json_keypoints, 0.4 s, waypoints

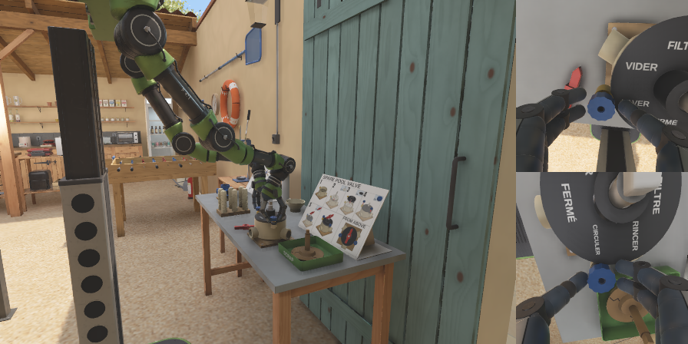R 575 -85 929, 9 0 -100, 100 0 9, 32, tips 0 -24 145, 12 24 146, -12 24 146. L 577 77 930, -1 10 -99, -6 -99 -10, 38, tips 0 28 145, 12 -27 147, -12 -27 147. Base. Camera 47 -1151 1329, 39 91 -17, 92 -40 -1
{"right": {"points": [563.9, -84.6, 1048.5, 549.6, -84.5, 926.6, 600.9, -84.6, 931.5], "thumb": [0.0, -24.4, 144.9], "index": [11.5, 24.1, 145.7], "middle": [-11.5, 24.4, 145.8]}, "left": {"points": [578.0, 64.3, 1049.6, 575.4, 47.9, 927.3, 578.7, 105.1, 933.1], "thumb": [0.0, 28.1, 145.3], "index": [11.5, -26.5, 146.7], "middle": [-11.5, -26.6, 146.7]}, "base": [0.0, 0.0, 0.000]}

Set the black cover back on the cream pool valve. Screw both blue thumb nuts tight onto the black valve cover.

{"right": {"points": [568.2, -93.5, 1049.4, 560.0, -105.6, 927.7, 588.8, -65.7, 931.8], "thumb": [0.0, -23.1, 144.4], "index": [11.5, 24.0, 145.8], "middle": [-11.5, 24.3, 145.8]}, "left": {"points": [586.6, 69.3, 1050.5, 600.3, 58.2, 928.3, 555.4, 94.0, 933.6], "thumb": [0.0, 27.9, 145.2], "index": [11.5, -26.6, 146.7], "middle": [-11.5, -26.7, 146.6]}, "base": [0.2, 0.0, 0.000]}
